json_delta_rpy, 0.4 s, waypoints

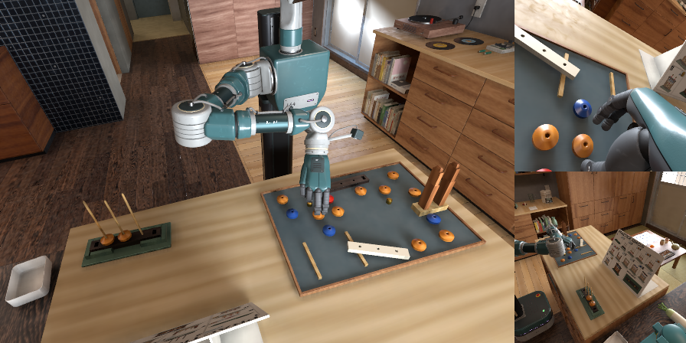R 493 -96 862, 1 1 -100, 90 -43 0, 46, tips 15 16 125, 24 77 126, 7 77 126, -10 40 65, -21 39 59. Base. Camera 980 -397 1444, -74 20 -64, 30 95 -6

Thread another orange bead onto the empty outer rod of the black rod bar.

{"arm": {"position": {"x": 2.3, "y": -2.0, "z": -39.7}, "rotation": {"roll": 0.0, "pitch": 0.1, "yaw": -3.2}, "thumb": {"thumb_x": 0.1, "thumb_y": 0.1, "thumb_z": 0.0}, "index": {"index_x": 0.0, "index_y": 0.1, "index_z": 0.0}, "middle": {"middle_x": 0.0, "middle_y": 0.1, "middle_z": 0.0}, "ring": {"ring_x": 0.0, "ring_y": 0.0, "ring_z": -0.1}, "little": {"little_x": 0.3, "little_y": 0.0, "little_z": 0.1}}, "base": {"forward": -0.1, "left": -0.2, "turn_left": 0.0}}
